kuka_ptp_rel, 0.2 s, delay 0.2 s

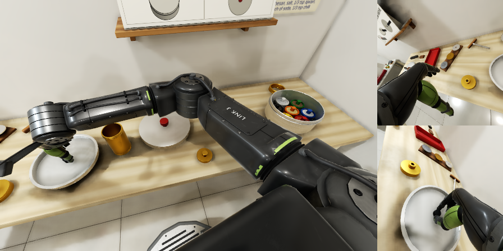R joints 86 -5 -88 82 55 -66 54, 465 206 36, 3 3 -100, 77 64 4, 6, tips 14 31 124, 16 60 126, 7 43 65, -10 40 58, -21 40 53. L joints 108 89 -77 124 74 -96 56, 385 425 195, 3 1 -100, -89 -46 -3, 96, tips 15 12 123, 21 -106 124, 4 -106 125, -13 -107 122, -28 -104 102. Torso joints 306. Base. Camera 92 -31 452, 59 -29 -75, -44 -90 0

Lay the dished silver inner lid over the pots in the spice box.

R: PTP_REL {A1 6.19, A2 1.17, A3 1.32, A4 1.11, A5 5.87, A6 -1.98, A7 0.38}
R: GRIP(0.0)
L: PTP_REL {A1 -0.08, A2 -0.01, A3 0.02, A4 0.04, A5 -0.04, A6 0.03, A7 0.05}
